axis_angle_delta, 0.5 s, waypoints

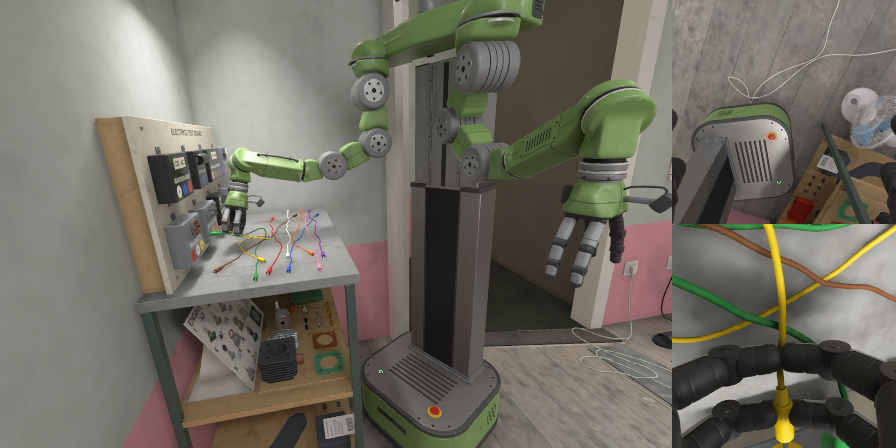R 562 -389 900, 34 11 -93, 51 81 28, 0, tips 18 -8 130, 18 5 130, -18 9 129, -18 -11 129. L 240 479 951, 0 -1 -100, 99 -14 0, 126, tips 18 74 147, 18 -74 147, -18 -74 147, -18 74 147. Base. Camera 876 598 1199, -58 -76 -28, -78 62 -7

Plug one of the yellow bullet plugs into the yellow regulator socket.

right position: 1.2 -0.8 0.3; rotation: 0.18 0.69 0.70 0.2; thumb: 0.0 1.8 -1.4; index: 0.0 -2.7 -2.4; middle: 0.0 -2.5 -2.0; ring: 0.0 2.6 -1.9
left position: 0.0 0.0 0.0; rotation: 0.92 0.39 0.00 0.1
base: 0.0 0.0 0.0
